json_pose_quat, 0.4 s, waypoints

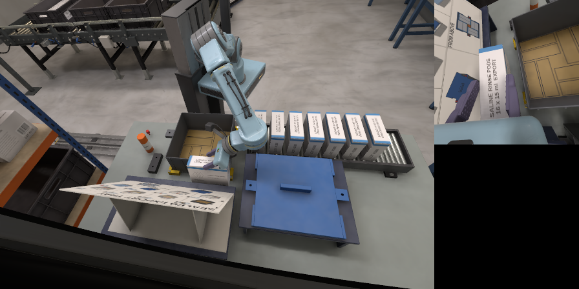R 279 -556 201, -70 -37 -61, -37 92 -14, 48. Base. Camera 569 -849 813, -38 46 -80, 85 51 -12
{"arm": {"position": [0.279, -0.556, 0.201], "rotation": [0.417, 0.139, -0.886, 0.144], "gripper": 0.048}, "base": [0.000, 0.000, 0.000]}

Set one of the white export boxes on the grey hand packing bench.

{"arm": {"position": [0.281, -0.558, 0.143], "rotation": [0.409, 0.120, -0.886, 0.181], "gripper": 0.039}}
